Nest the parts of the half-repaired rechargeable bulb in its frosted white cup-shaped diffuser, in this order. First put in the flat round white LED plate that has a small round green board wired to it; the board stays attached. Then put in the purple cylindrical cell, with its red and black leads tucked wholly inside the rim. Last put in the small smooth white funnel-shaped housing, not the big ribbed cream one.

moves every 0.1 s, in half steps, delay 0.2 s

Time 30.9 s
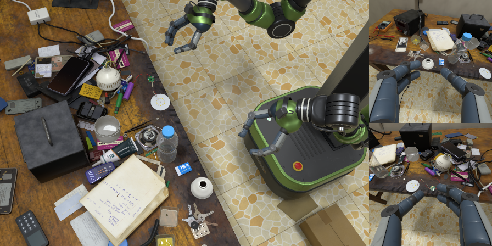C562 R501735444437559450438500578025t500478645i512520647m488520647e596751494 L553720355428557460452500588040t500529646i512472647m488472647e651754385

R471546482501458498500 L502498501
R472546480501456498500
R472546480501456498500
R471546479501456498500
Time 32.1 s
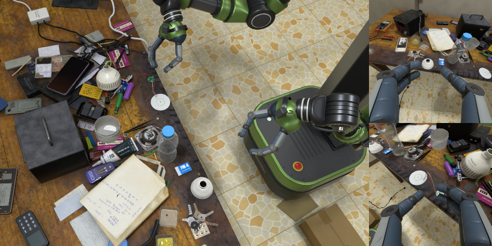C562 R492751437469561427408500540025t500478645i512520647m488520647e576740493 L553720355428557460452500588040t500529646i512472647m488472647e651754385

R496508488
R492518476499502502500
R488526466
R487530464
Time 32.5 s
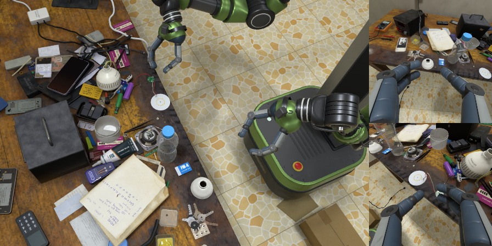C562 R491752435469561427408501540025t500478645i512520647m488520647e576739492 L553720355428557460452500588040t500529646i512472647m488472647e651754385

R486532463500504500500
R487530464
R491520473
hold
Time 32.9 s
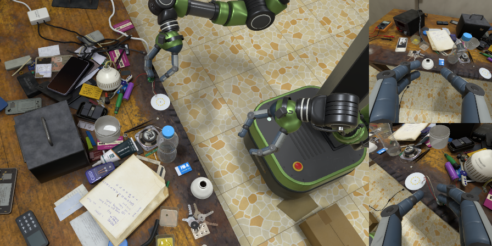C562 R488758428468561428409501541025t500478645i512520647m488520647e575738490 L553720355428557460452500588040t500529646i512472647m488472647e651754385

hold
R501500498t500504500i500496500m500496500
Ri500495500m500495500
Rt500505500i500495500m500495500
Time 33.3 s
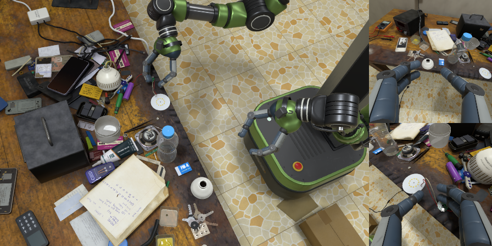C562 R488759427467561428409500542024t500479645i512520647m488520647e575738489 L553720355428557460452500588040t500529646i512472647m488472647e651754385

Rt500505500i500495500m500495500
Rt500505500i500495500m500495500
Rt500505500i500495500m500495500
Rt500505500i500494500m500494500
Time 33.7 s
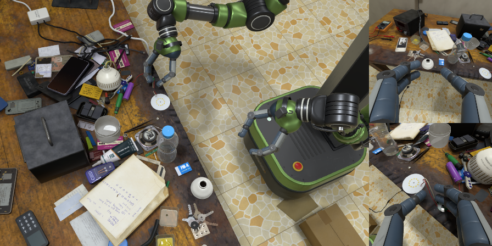C562 R488759427467561428409500542012t500485645i512514647m488514647e575738489 L553720355428557460452500588040t500529646i512472647m488472647e651754385

Rt500505500i500494500m500494500
Rt500505500i500494500m500494500
Rt500505500i500494500m500494500
Rt500505500i500494500m500494500
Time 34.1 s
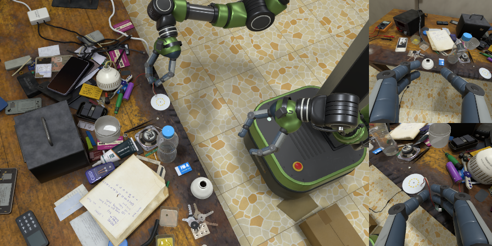C562 R488759427467561428409500542000t500492645i512507647m488507647e575738489 L553720355428557460452500588040t500529646i512472647m488472647e651754385

Rt500505500i500494499m500494499
Rt500506500i500495499m500495499
Rt500505498i500495498m500495498
Rt500508496i500492497m500492497
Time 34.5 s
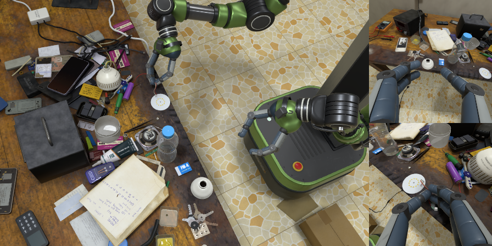C562 R488759427467561428409500542000t500494647i512504648m488504648e575738489 L553720355428557460452500588040t500529646i512472647m488472647e651754385

Rt500509495i500491496m500491496
hold
hold
R504480493
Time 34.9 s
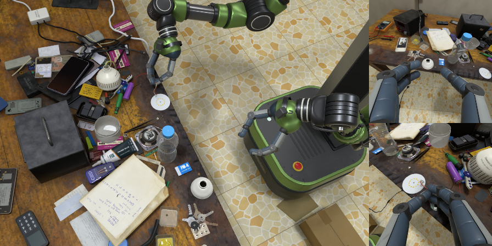C562 R488759427467561428409500542000t500495646i512503647m488503647e575738489 L553720355428557460452500588040t500529646i512472647m488472647e651754385

R507464485
R509450478
R510444473500502500500
R510438469499508502500
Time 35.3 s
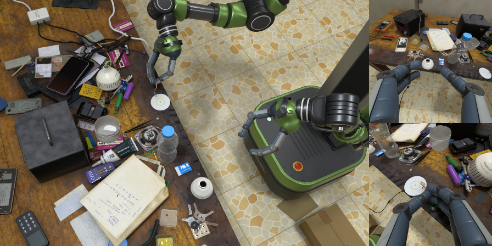C562 R489755425467561428409500542000t500495646i512503647m488503647e575738488 L553720355428557460452500588040t500529646i512472647m488472647e651754385

R513432464499516502500
R516428460499522502500
R515426457499526502500
R507426455497528501500
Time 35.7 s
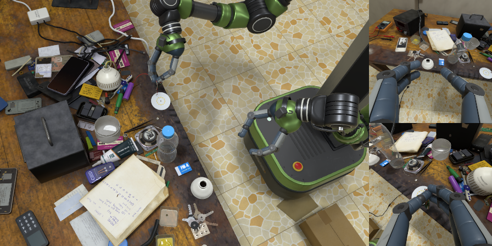C562 R490745420462561430412500548000t500495646i512503647m488503647e576738485 L553720355428557460452500588040t500529646i512472647m488472647e651754385

R498426454497528501500
R483426452497526501500
R470428450499526502500
R456432449499524502500
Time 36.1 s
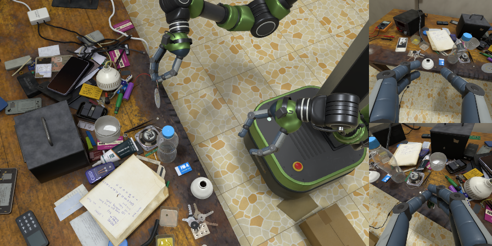C562 R489732412450560437422500562000t500495646i512503647m488503647e577738481 L553720355428557460452500588040t500529646i512472647m488472647e651754385

R449436449499524502500
R446444447499524502500
R444452446499524502500
R445462444499522502500
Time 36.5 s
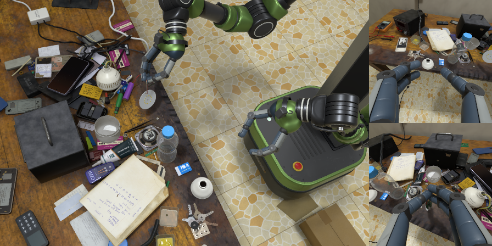C562 R480723404442560444430500572000t500495646i512503647m488503647e571732475 L553720355428557460452500588040t500529646i512472647m488472647e651754385

R444472446499518502500
R446482447499516502500
R445490449499516502500
R446494447499516502500
